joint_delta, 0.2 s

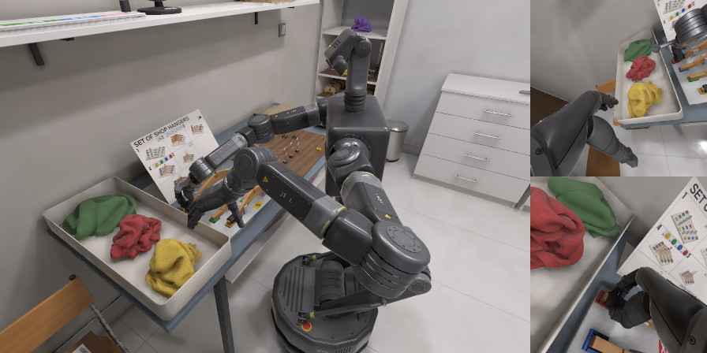R joints 79 -9 -94 49 42 -76 91, 615 62 48, 0 0 -100, 92 -40 0, 21, tips 15 28 124, 23 64 125, 6 64 125, -10 43 56, -22 41 51. L joints 66 101 -42 131 86 -71 36, 355 382 294, 0 0 -100, -100 0 0, 96, tips 15 12 123, 21 -106 124, 4 -106 125, -13 -107 122, -28 -104 102. Torso joints 252. Base. Camera 145 896 806, 14 -81 -57, -99 -17 0

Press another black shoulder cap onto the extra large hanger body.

R494497498492497506500484t503527490i498486495m499486494r500500500l501500500 L500499500499500499500500 B500500500
